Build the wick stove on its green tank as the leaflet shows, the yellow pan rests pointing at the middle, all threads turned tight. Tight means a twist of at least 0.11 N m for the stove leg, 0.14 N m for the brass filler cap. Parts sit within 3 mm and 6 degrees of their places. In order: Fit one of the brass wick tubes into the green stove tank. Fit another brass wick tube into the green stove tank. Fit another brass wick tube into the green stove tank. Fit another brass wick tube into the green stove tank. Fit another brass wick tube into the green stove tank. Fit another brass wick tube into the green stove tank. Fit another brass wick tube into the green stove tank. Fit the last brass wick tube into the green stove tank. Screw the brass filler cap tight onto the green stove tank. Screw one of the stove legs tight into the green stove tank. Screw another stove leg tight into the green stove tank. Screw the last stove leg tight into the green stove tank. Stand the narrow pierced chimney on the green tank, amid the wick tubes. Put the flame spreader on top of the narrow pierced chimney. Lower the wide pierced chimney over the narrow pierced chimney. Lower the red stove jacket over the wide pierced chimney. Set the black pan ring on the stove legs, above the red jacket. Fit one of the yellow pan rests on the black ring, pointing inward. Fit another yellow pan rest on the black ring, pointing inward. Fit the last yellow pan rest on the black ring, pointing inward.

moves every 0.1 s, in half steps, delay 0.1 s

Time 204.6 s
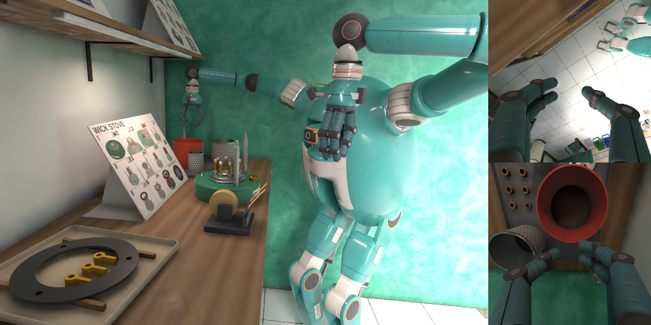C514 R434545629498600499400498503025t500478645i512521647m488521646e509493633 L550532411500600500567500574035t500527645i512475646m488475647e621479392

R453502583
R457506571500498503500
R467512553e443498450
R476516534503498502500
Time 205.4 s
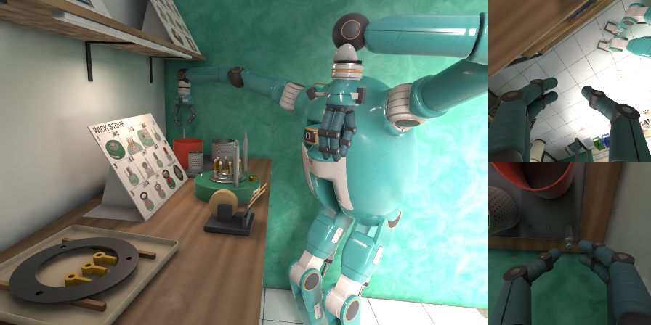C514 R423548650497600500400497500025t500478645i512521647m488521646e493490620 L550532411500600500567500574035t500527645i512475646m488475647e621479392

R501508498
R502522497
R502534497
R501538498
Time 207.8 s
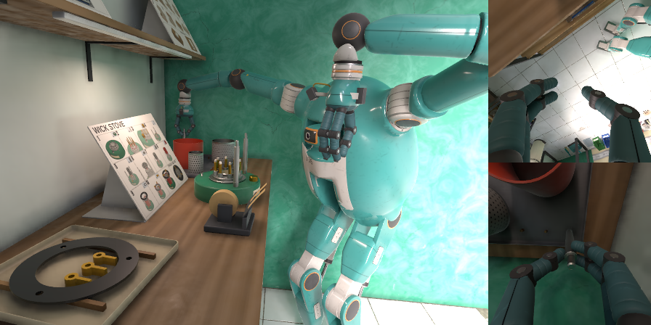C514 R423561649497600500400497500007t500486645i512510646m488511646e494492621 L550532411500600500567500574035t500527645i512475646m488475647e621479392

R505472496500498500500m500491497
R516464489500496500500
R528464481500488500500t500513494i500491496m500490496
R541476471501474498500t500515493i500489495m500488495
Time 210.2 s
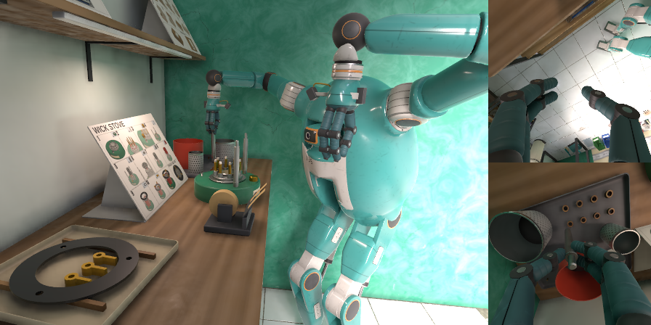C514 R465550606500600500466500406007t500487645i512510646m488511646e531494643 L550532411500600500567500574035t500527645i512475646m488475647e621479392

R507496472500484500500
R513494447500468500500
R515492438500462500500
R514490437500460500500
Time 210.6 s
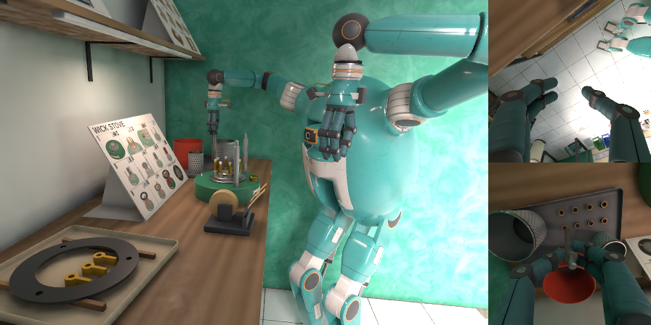C514 R467549598500600500481500402007t500487644i512510646m488511646e529493642 L550532411500600500567500574035t500527645i512475646m488475647e621479392

R509490436500460500500
R505490438498462499500e461498485
R504490437498462499500e458498482
R501490437500462500500
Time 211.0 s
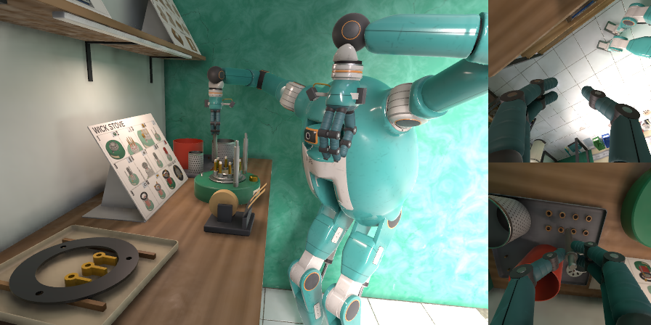C514 R469547582500600500515500401007t500487644i512510646m488511646e519492639 L550532411500600500567500574035t500527645i512475646m488475647e621479392

R501488437500462500500
R499488436498462499500
R496488436498462499500
R495488438498462499500
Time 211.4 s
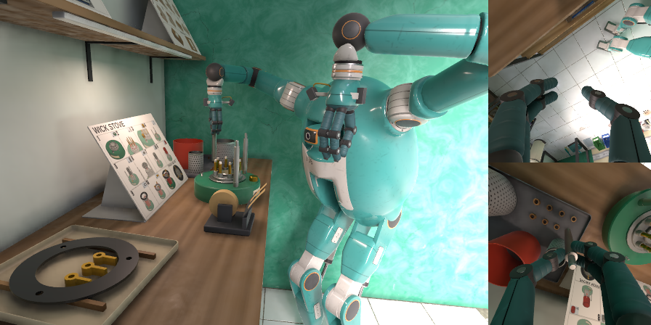C514 R469545568500600500543500410007t500487644i512510646m488511646e509488632 L550532411500600500567500574035t500527645i512475646m488475647e621479392

R495488438498462499500
R494490437500462500500
R494490437500462500500t500514494m500487494
R494490437498462499500
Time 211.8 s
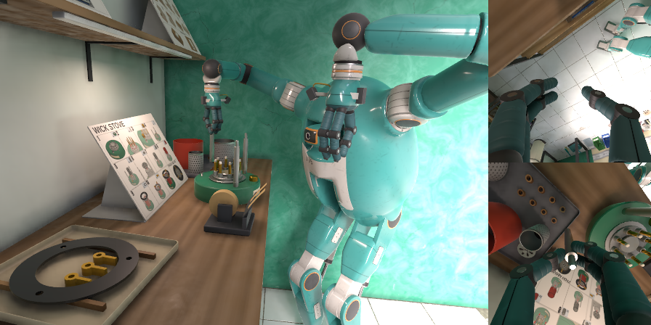C514 R468542554501600500567499426007t500487645i512510646m488511646e498485623 L550532411500600500567500574035t500527645i512475646m488475647e621479392

R492490438498462499500
R492490438500462500500e463480450
R492490438499462502500
R491490437499462502500
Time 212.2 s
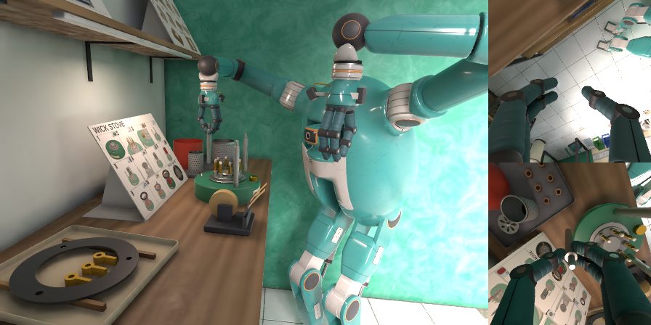C514 R466540540501600500586499449007t500487645i512510646m488511646e490481612 L549532411500600500567500574035t500527645i512475646m488475647e621479392

R491496437498462499500
R491496437498462499500
R490500439500466500500
R491506443500472500500
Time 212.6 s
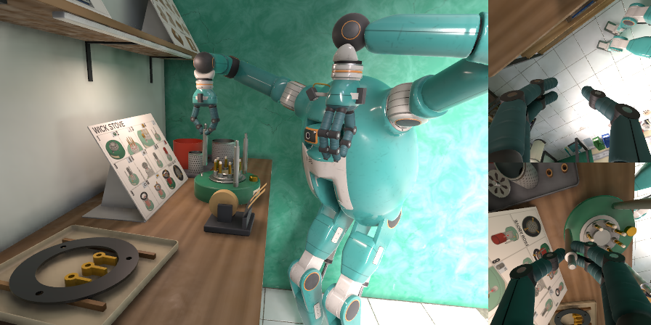C514 R464540526502600500597498475007t500487645i512510646m488511646e482480599 L549532411500600500567500574035t500527645i512475646m488475647e621479392

R495516461499482502500
R498522480
R499516494
R500506500
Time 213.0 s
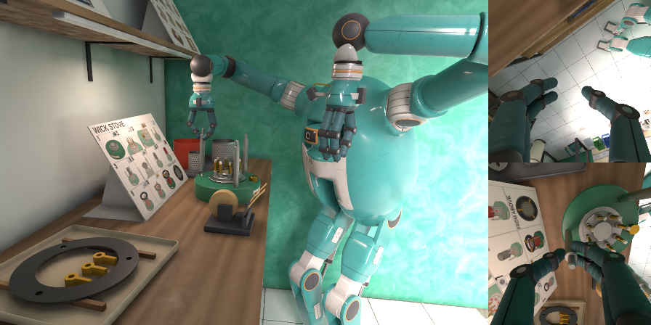C514 R464543520501600500599499483007t500487645i512510646m488511646e480481594 L550532411500600500567500574035t500527645i512475646m488475647e621479392

hold
hold
R497500500498500496500
R494500501496500492500
R496502499
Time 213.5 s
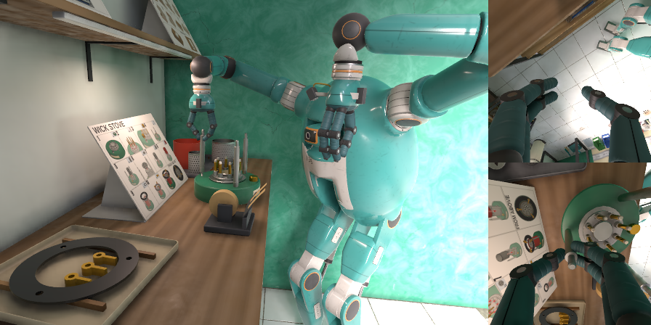C514 R464544520503600499598496483007t500487645i512510646m488511646e480481594 L550532411500600500567500574035t500527645i512475646m488475647e621479392

hold
R500506500
R500510500
R500514500e500500500
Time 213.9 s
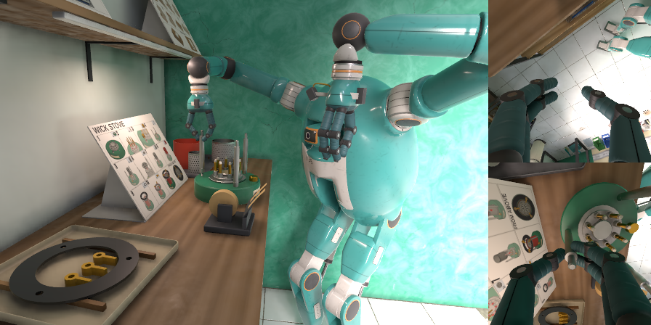C514 R463545520505600498598495483007t500487645i512510646m488511646e479482594 L550532411500600500567500574035t500527645i512475646m488475647e621479392

R500516500e500500500
Re500500500
hold
hold
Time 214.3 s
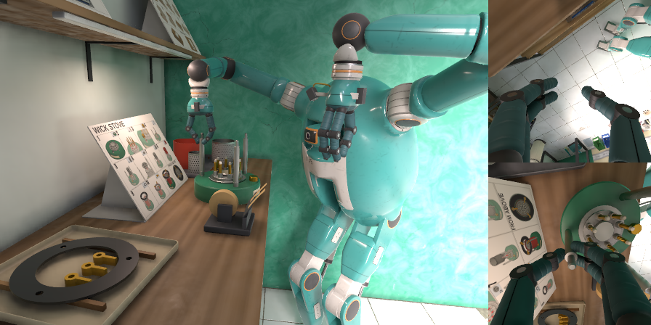C514 R463547520505600498598495483006t500486645i512510646m488511646e480482594 L550532411500600500567500574035t500527645i512475646m488475647e621479392

hold
R500504500500546500500t500520490i500485493m500483492
R502504501500590500500t500522490i500484493m500482492
R502504501500604500500t500522489m500482491e507492508
R503504500500606500500
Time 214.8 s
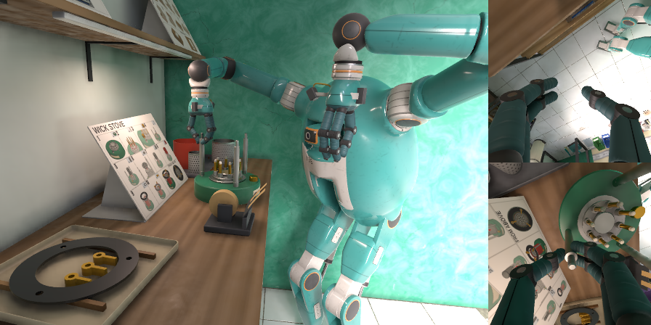C514 R463547520504600496588495452006t500487644i512510646m488510646e480482595 L550532411500600500567500574035t500527645i512475646m488475647e621479392

R503504500500608500500
R503504500500608497500e505492504
R503504500500608497500
R503504500500608500500
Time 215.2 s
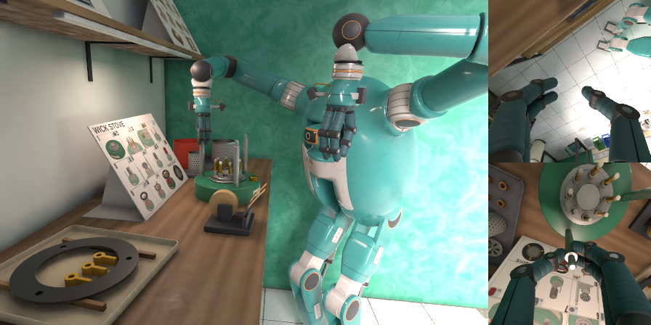C514 R463547520501600494526494404006t500487644i512509646m488510646e481480597 L550532411500600500567500574035t500527645i512475646m488475647e621479392

R501504498500608500500e502492497
R501504498500606500500
R501504498500606500500
R501504498501608498500e500488487
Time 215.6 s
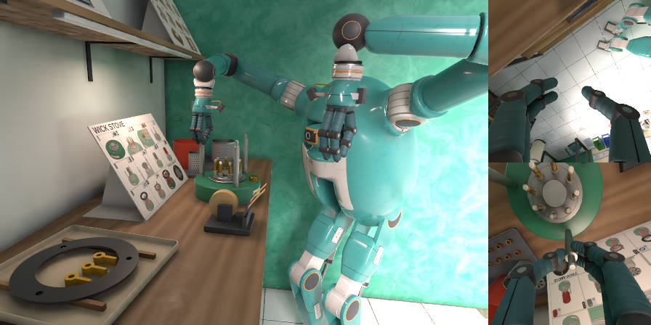C514 R464547520497600495440494420006t500487644i512510646m488510646e482478596 L550532411500600500567500574035t500527645i512475646m488475647e621479392

R501504498501606498500
R500504497500606500500
R500504497500608500500e499488484
R500504497501608498500
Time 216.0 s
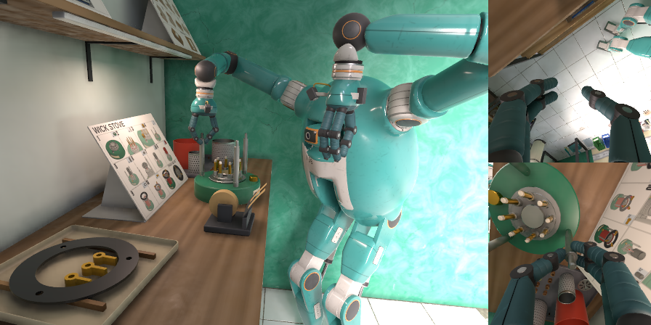C514 R464547520496600499401495488006t500487644i512510646m488510646e482475593 L550532411500600500567500574035t500527645i512475646m488475647e621479392

R500504497501606498500
R498504499502606501500
R500504500502608501500e499490484
R500504500501608498500
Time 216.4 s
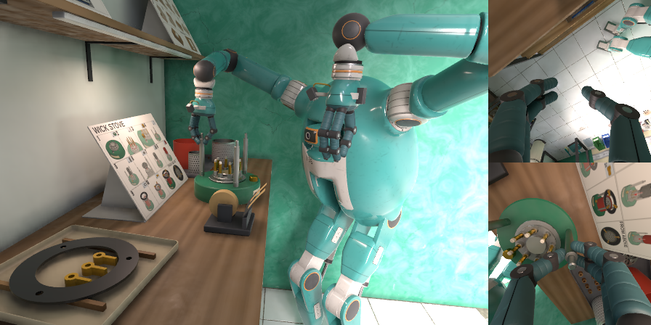C514 R464547520497600502423496563006t500487644i512510646m488511646e482473590 L550532411500600500567500574035t500527645i512475646m488475647e621479392

R498504499501606498500
R500504500500600500500e503488490
R500504500500562500500
R502504501500522500500
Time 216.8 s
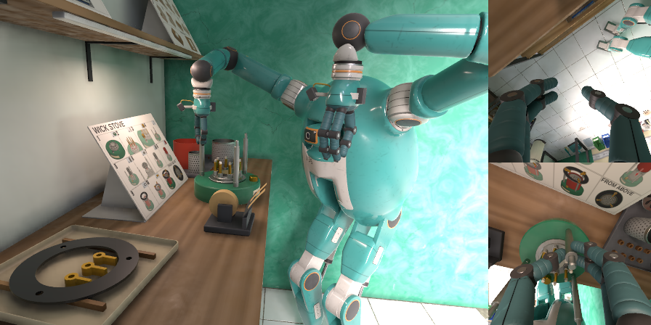C514 R463547519500600504480496598006t500487644i512510646m488511646e482472589 L550532411500600500567500574035t500527645i512475646m488475647e621479392

R502504501
hold
R502504501501500498500t500516493i500487495m500486494
Rt500506498i500496498m500495498
Rt500499500i500501500m500501500
Rt500498500i500502500m500502500
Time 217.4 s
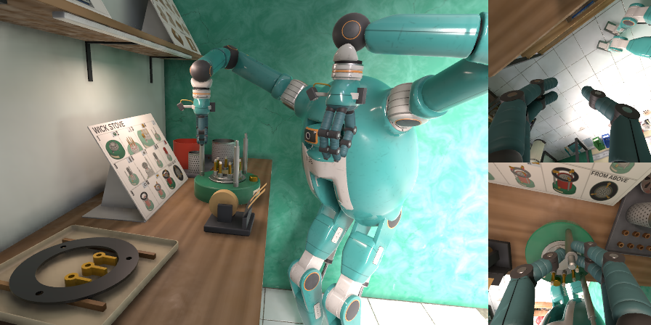C514 R463547519500600504490496599007t500487645i512510646m488511646e482471589 L550532411500600500567500574035t500527645i512475646m488475647e621479392

Rt500497500i500503500m500503500
Rt500497500i500504500m500503500
Rt500497500m500503500
hold
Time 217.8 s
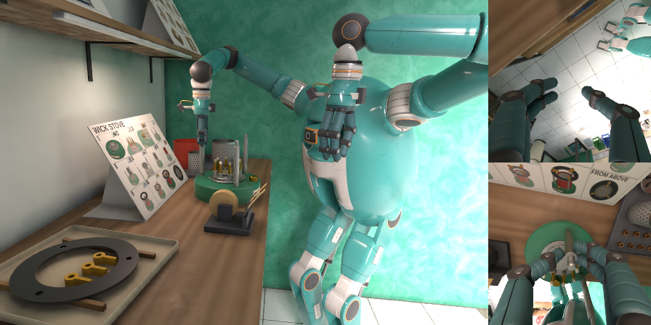C514 R464547520501600504490496599016t500482645i512515646m488515646e482471589 L550532411500600500567500574035t500527645i512475646m488475647e621479392

Rt500499500i500503500m500502500
Ri500503500m500502500
R500500500500492500500m500502500
R501500498500456500500t500499500
R501500498498416499500
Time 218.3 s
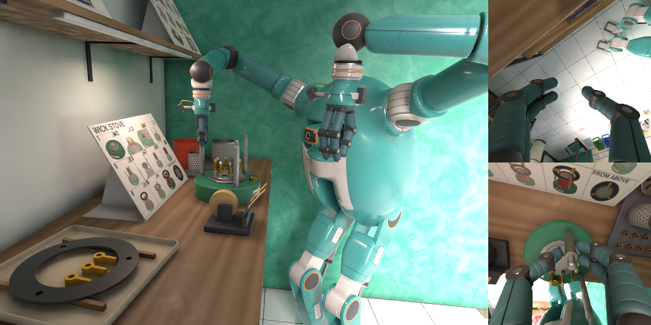C514 R464547520500600504483496598019t500481645i512518646m488517646e482471589 L550532411500600500567500574035t500527645i512475646m488475647e621479392

R502502501498396499500
R500500503497394500500e501506511
R500500503497394500500
R502500501498394499500
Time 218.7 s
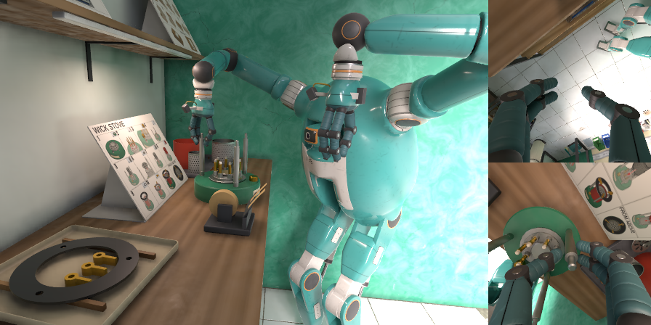C514 R464547520498600502419497559020t500481645i512518646m488518646e482474591 L550532411500600500567500574035t500527645i512475646m488475647e621479392

R502500501500394500500
R499500502500394500500e501506511
R499500502498394499500
R499500502498394499500
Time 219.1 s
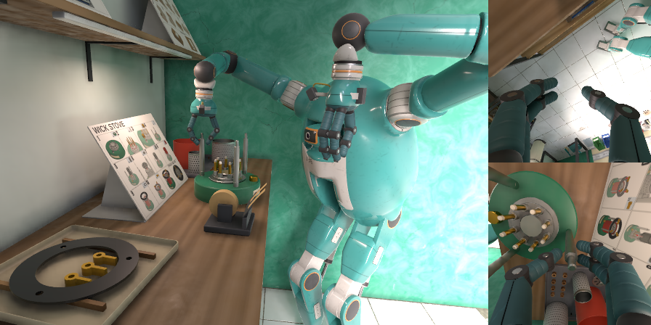C514 R464547520497600498404497472020t500481645i512518646m488518646e482476594 L550532411500600500567500574035t500527645i512475646m488475647e621479392

R499500502500394500500
R499500502501394498500e499504502
R499500502501394498500
R500500500500394500500
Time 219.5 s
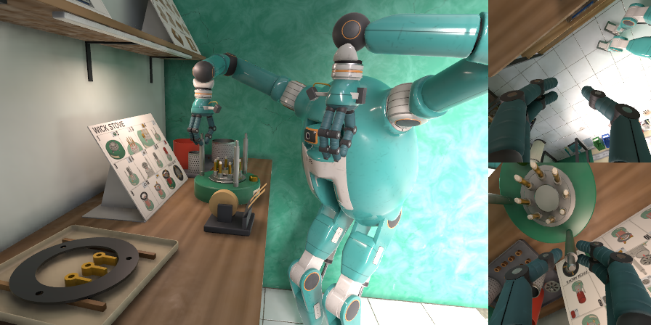C514 R464547520499600497445497416020t500481645i512518646m488518646e481478595 L550532411500600500567500574035t500527645i512475646m488475647e621479392

R499502502500396500500i500501500
R497500500500394500500e499504502
R497500500500394500500
R498498499502394501500
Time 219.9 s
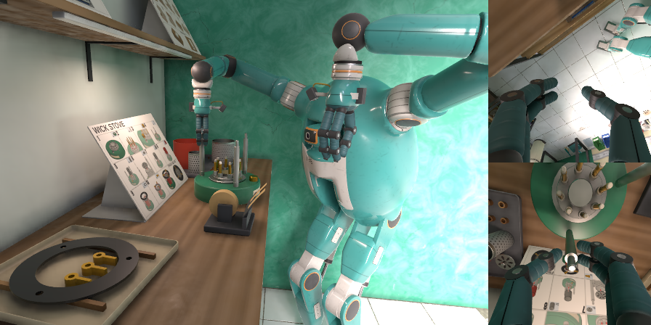C514 R463547520501600497532497405020t500481645i512519646m488518646e481480595 L550532411500600500567500574035t500527645i512475646m488475647e621479392

R498500499502394501500e497504498
R498500499500394500500
R500498497500394500500
R500500497500394500500e496504495
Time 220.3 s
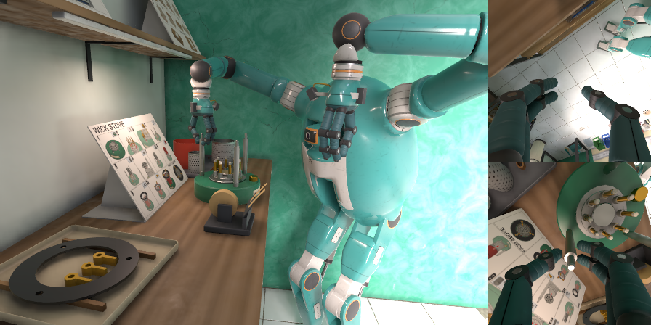C514 R463547520502600498586497449020t500481645i512519646m488518646e480481595 L550532411500600500567500574035t500527645i512475646m488475647e621479392

R498500499499394502500
R500500500499392502500
R500500500500394503500e497506498
R501500498500394503500
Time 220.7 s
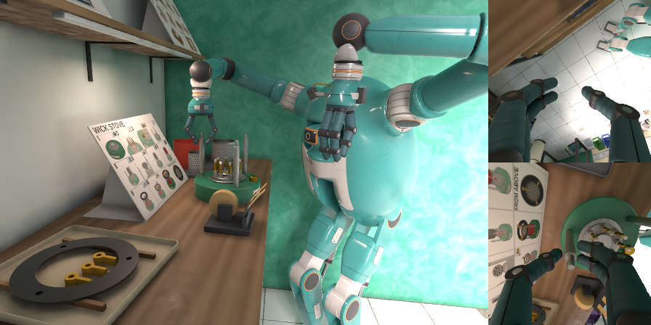C514 R463547520501600499596499527020t500481645i512519646m488518646e479483594 L550532411500600500567500574035t500527645i512475646m488475647e621479392

R501500498500394500500e498502496
R500502500500402500500
R500500500500440500500
R500500500500478500500
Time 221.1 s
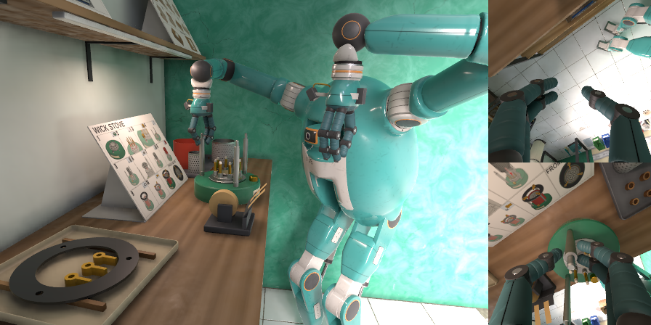C514 R463547520500600499553500585020t500481645i512519646m488518646e479484594 L550532411500600500567500574035t500527645i512475646m488475647e621479392

hold
hold
Rt500503500i500497500m500497500
Rt500504500i500496500m500496500
hold
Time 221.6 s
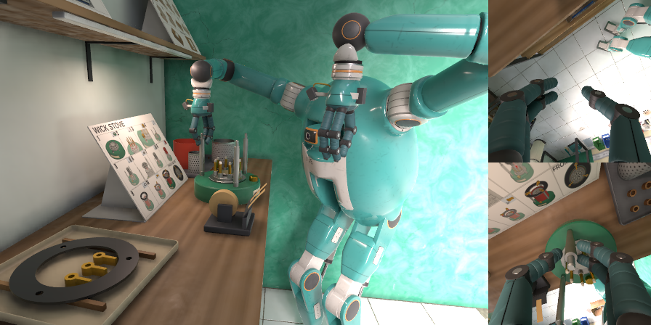C514 R463547520500600499549500587018t500482645i512518646m488517646e479484594 L550532411500600500567500574035t500527645i512475646m488475647e621479392

Rt500504500i500496500m500496500
Rt500504500i500496500m500496500
Rt500499500i500496500m500496500
Ri500496500m500501500
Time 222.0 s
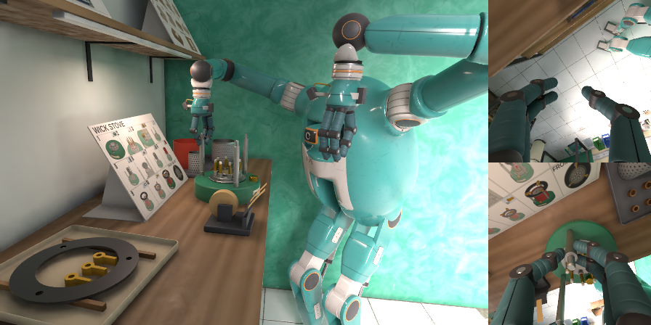C514 R463547520500600499549500587011t500484645i512512647m488513647e479484594 L550532411500600500567500574035t500527645i512475646m488475647e621479392

Rt500504499i500498499m500497499
R500500500t500514495i500491496m500491496
Rt500522490i500485493m500484493
R500500500500508500500t500516493i500488495m500488495
R502500501500544500500m500488495
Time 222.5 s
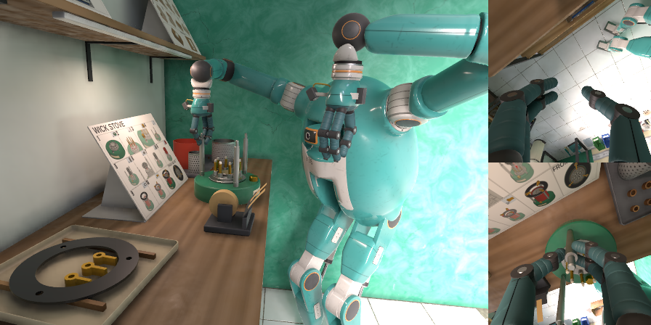C514 R463547519500600499550501587006t500487645i512511646m488511646e479484594 L549532411500600500567500574035t500527645i512475646m488475647e621479392

R502500501500584500500t500515493e503492500
R502500501500602500500t500516492i500488495m500487495
R502500501500604500500t500519491i500486494m500485494
R502500501500604500500t500521489i500485493m500484493e502492497
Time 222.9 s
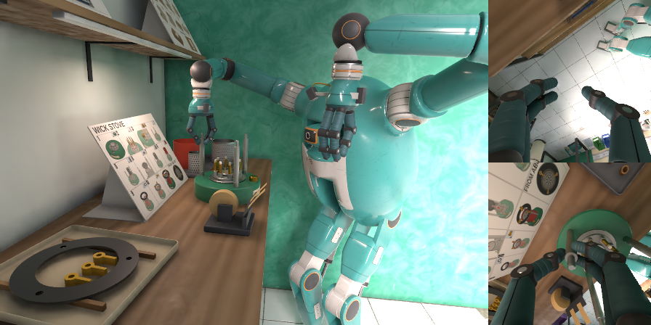C514 R463547520500600499595500532006t500487645i512510646m488511646e479483594 L549532411500600500567500574035t500527645i512475646m488475647e621479392

R502500501500606500500t500522488i500484492m500483492
R502500501500606500500
R502500501500604500500i500485493e503492500
R503500500500606500500
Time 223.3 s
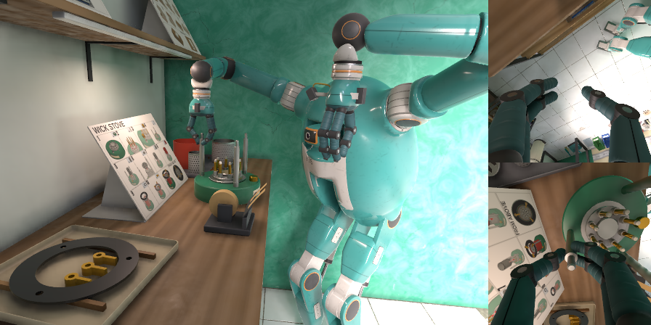C514 R463547520500600499589499454006t500488644i512510645m488511646e480481594 L549532411500600500567500574035t500527645i512475646m488475647e621479392

R503500500500606500500
R503500500501604498500e503492500
R501500498501604498500
R501500498500604500500
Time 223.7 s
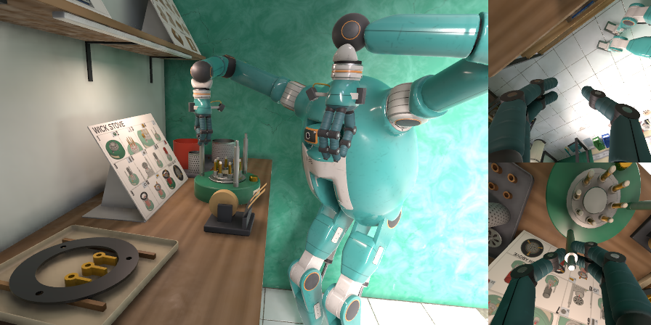C514 R463547520501600499538499408006t500487644i512510645m488511646e480480594 L549532411500600500567500574035t500527645i512475646m488475647e621479392

R501500498500606500500e503492500
R501500498500606500500
R501500498500606500500
R501500498500606500500e502492497
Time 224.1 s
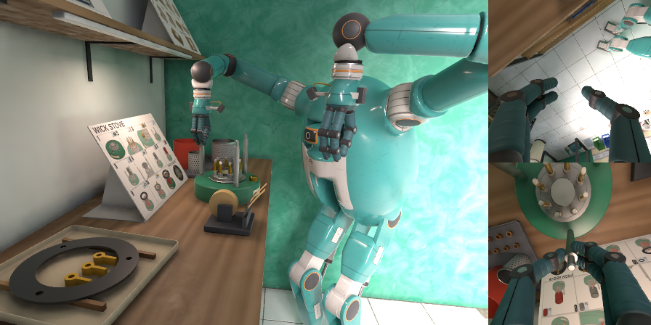C514 R464547520501600499451499413006t500488644i512510645m488511646e481479594 L550532411500600500567500574035t500527645i512475646m488475647e621479392

R500500497500606500500
R500500497500604500500
R500500497500604500500e504488495
R500500497501606498500
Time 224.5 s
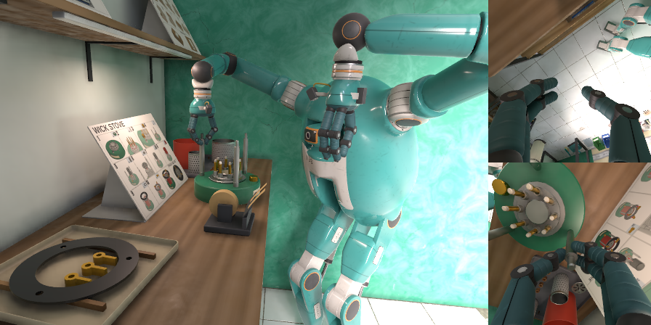C514 R464547520500600499407500465006t500488644i512510645m488511646e481477594 L550532411500600500567500574035t500527645i512475646m488475647e621479392

R500500497501606498500
R498500499500606500500
R498500499502604501500e504488495
R500500500500604500500
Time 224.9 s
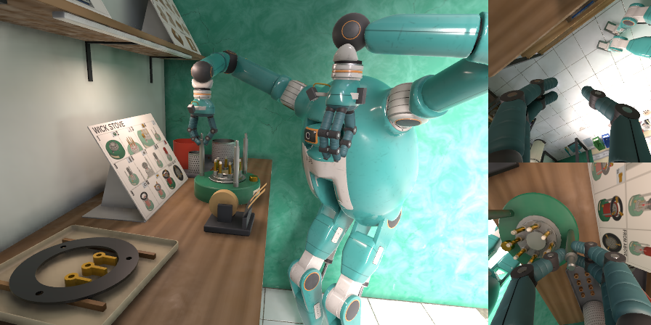C514 R464547520500600499414501551006t500488644i512510645m488511646e482475592 L550532411500600500567500574035t500527645i512475646m488475647e621479392

R500500500500606500500
R500500500501606498500e504488495
R500500500501598498500
R500500500500560500500
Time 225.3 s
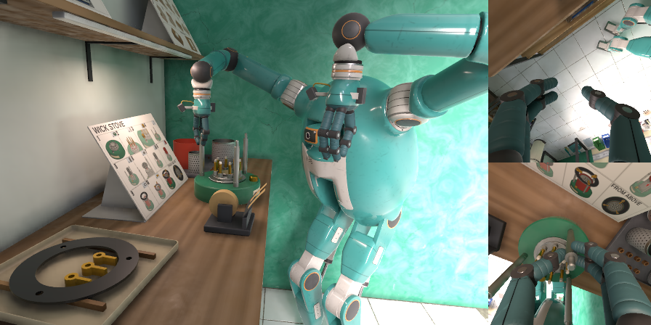C514 R463547519501600499476501597006t500488644i512510645m488511646e482473591 L549532411500600500567500574035t500527645i512475646m488475647e621479392

R502500501500520500500t500520490i500487495m500485493
Rt500521489i500486494m500484492
R502500501500500500500t500522489i500485494m500483492
hold
Rt500517492i500489495m500487494
Rt500506498i500496499m500495499
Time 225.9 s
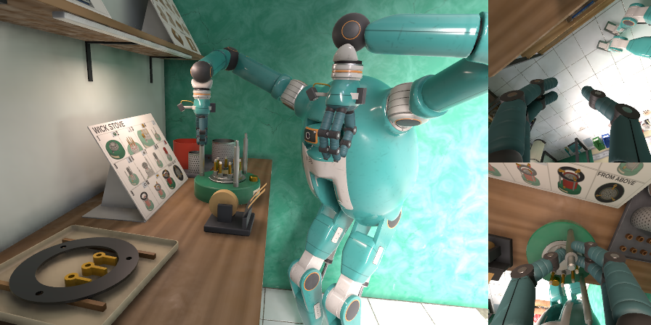C514 R463547520500600499485501599008t500486645i512511646m488512646e482472591 L549532411500600500567500574035t500527645i512475646m488475647e621479392

Rt500499500i500501500m500501500
Rt500498500i500502500m500502500
Rt500497500i500503500m500503500
Rt500497500i500504500m500504500
hold
Rt500499499
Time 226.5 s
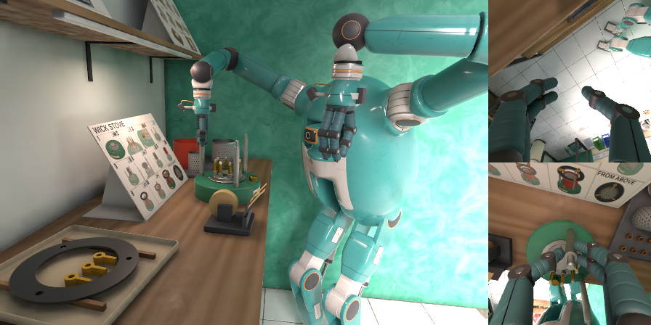C514 R464547520500600499485501599014t500483645i512515646m488515646e483473592 L550532411500600500567500574035t500527645i512475646m488475647e621479392

Ri500502500m500502500
Rt500499500i500502500m500502500
R500500500500492500500t500498501i500502500
R500500500500456500500
R500500500500416500500e499504502
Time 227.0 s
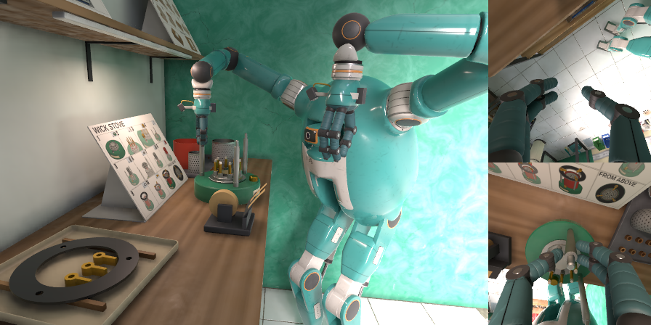C514 R464547520500600499478501598019t500481645i512517646m488517646e482473592 L550532411500600500567500574035t500527645i512475646m488475647e621479392

R500500500500398500500m500501500
R500500500500396500500i500501500
R502500501500396500500
R502500501498396499500e499504504
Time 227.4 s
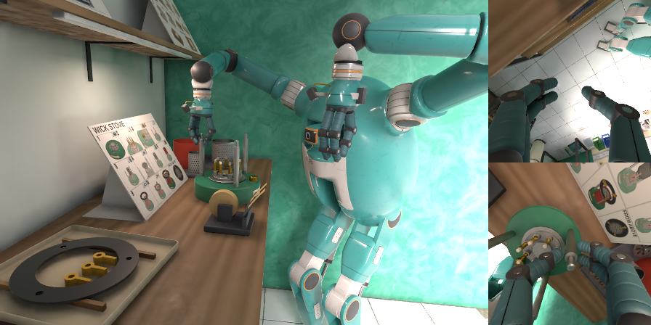C514 R464547520500600500412501547020t500481645i512518646m488518646e481475592 L550532411500600500567500574035t500527645i512475646m488475647e621479392

R500500500498394499500
R499500502499394502500
R499502502500396500500
R499498502500394500500e500502503
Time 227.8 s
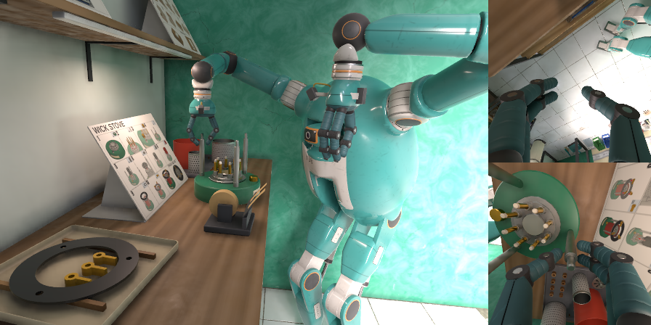C514 R464547520500600499405500469020t500481645i512518646m488518646e481477593 L550532411500600500567500574035t500527645i512475646m488475647e621479392

R500500500500394500500
R500500500500396500500
R499500502500396500500
R499500502498396499500e499506504
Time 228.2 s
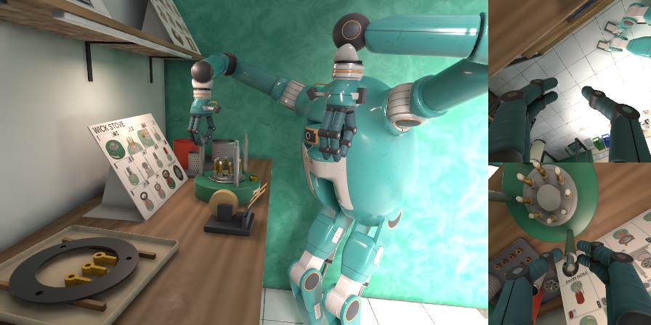C514 R464547520500600499456499410020t500481645i512518646m488518646e481479594 L550532411500600500567500574035t500527645i512475646m488475647e621479392

R500500500498394499500
R498500499500394500500
R497500500500396500500e497506498
R498500499500396500500
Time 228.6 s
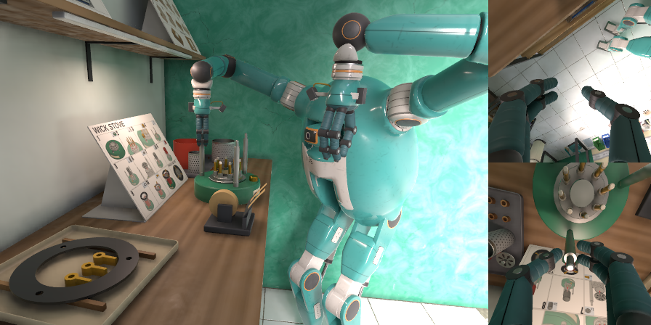C514 R463547520501600499534499406020t500481645i512518646m488518646e480480594 L550532411500600500567500574035t500527645i512475646m488475647e621479392

R500500500499394502500
R500500500500394500500e499504502
R500500500500396500500
R498500499500396500500
